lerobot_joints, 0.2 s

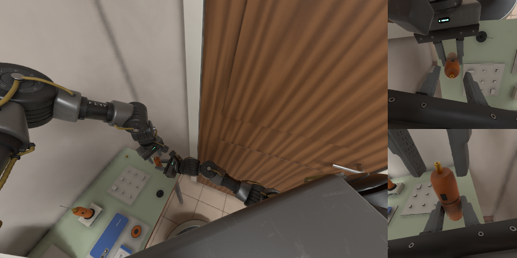R joints 11 11 -40 95 -23 -25 -162, 493 56 111, 53 75 -40, 82 -58 0, 31. L joints 101 1 -129 96 -50 7 -142, 494 58 190, 0 -1 -100, -56 83 -1, 45. Torso joints 860. Base. Camera 126 -24 774, 63 -21 -75, -31 -95 0
{"right_j1.pos": 10.7, "right_j2.pos": 11.2, "right_j3.pos": -39.9, "right_j4.pos": 95.1, "right_j5.pos": -22.7, "right_j6.pos": -24.6, "right_j7.pos": -161.8, "right_grip.pos": 28, "left_j1.pos": 101.1, "left_j2.pos": 1.0, "left_j3.pos": -129.2, "left_j4.pos": 96.0, "left_j5.pos": -49.7, "left_j6.pos": 7.2, "left_j7.pos": -142.4, "left_grip.pos": 41, "t1.pos": 860.3, "forward.pos": 0.0, "left.pos": 0.0, "turn_left.pos": 0.0}

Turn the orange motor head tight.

{"right_j1.pos": 10.7, "right_j2.pos": 11.1, "right_j3.pos": -40.0, "right_j4.pos": 95.0, "right_j5.pos": -22.7, "right_j6.pos": -24.7, "right_j7.pos": -161.8, "right_grip.pos": 0, "left_j1.pos": 103.9, "left_j2.pos": 3.6, "left_j3.pos": -127.0, "left_j4.pos": 97.9, "left_j5.pos": -52.4, "left_j6.pos": 7.9, "left_j7.pos": -133.9, "left_grip.pos": 59, "t1.pos": 860.2, "forward.pos": 0.0, "left.pos": 0.0, "turn_left.pos": 0.0}
